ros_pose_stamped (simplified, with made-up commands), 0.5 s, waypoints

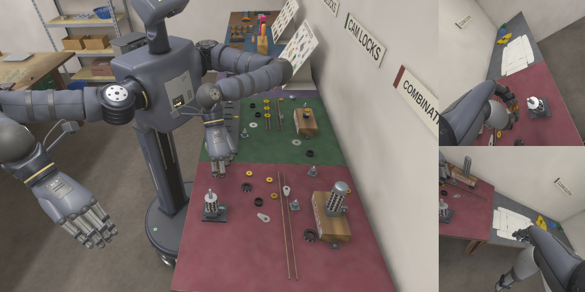R 330 -500 273, 0 0 -100, 100 9 0, 96, tips 15 -12 123, 21 106 124, 4 106 125, -13 107 122, -28 104 102. L 404 -163 184, 0 0 -100, -78 62 1, 14, tips 15 -33 124, 23 -62 125, 5 -62 125, -11 -43 56, -22 -42 51. Camera 759 -568 753, -48 58 -66, 79 60 -5
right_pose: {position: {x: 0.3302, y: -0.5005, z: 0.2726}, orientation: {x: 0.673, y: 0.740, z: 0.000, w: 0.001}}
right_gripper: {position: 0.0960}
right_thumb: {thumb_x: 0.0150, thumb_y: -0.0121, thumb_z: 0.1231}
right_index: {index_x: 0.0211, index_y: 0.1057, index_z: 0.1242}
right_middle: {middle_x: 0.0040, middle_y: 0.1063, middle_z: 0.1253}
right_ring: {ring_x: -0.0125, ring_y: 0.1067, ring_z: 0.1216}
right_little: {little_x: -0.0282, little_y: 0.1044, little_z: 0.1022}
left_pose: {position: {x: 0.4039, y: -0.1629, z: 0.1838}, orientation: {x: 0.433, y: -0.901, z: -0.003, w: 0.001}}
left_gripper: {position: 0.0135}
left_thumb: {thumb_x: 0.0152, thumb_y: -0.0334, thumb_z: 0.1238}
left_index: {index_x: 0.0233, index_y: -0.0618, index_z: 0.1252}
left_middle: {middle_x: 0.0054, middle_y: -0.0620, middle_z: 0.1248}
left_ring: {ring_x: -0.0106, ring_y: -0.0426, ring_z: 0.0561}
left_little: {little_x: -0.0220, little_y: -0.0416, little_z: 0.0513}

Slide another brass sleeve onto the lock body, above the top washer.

right_pose: {position: {x: 0.3303, y: -0.5001, z: 0.2732}, orientation: {x: 0.673, y: 0.740, z: 0.001, w: 0.001}}
right_thumb: {thumb_x: 0.0149, thumb_y: -0.0120, thumb_z: 0.1231}
right_ring: {ring_x: -0.0126, ring_y: 0.1067, ring_z: 0.1216}
left_pose: {position: {x: 0.4047, y: -0.2007, z: 0.1878}, orientation: {x: 0.422, y: -0.907, z: 0.002, w: -0.002}}
left_gripper: {position: 0.0000}
left_thumb: {thumb_x: 0.0161, thumb_y: -0.0425, thumb_z: 0.1215}
left_index: {index_x: 0.0225, index_y: -0.0576, index_z: 0.1238}
left_middle: {middle_x: 0.0063, middle_y: -0.0580, middle_z: 0.1233}
left_ring: {ring_x: -0.0108, ring_y: -0.0428, ring_z: 0.0557}
left_little: {little_x: -0.0215, little_y: -0.0411, little_z: 0.0517}
